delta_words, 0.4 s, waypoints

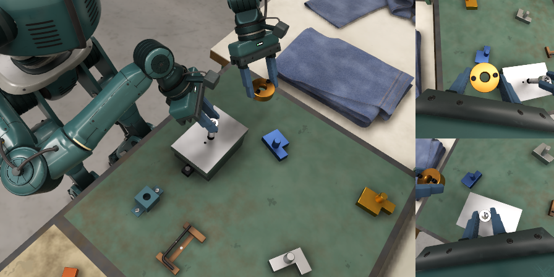R 57 620 444, 59 80 -7, -12 0 -99, 25. L 177 612 545, 31 80 -52, -86 0 -52, 60. Base. Camera 746, 6 84 54, 100 -7 0

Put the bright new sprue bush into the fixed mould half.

R left 1 down 7 close 25 L left 1 up 1 away 1 tipaway 0 close 10 B500501500
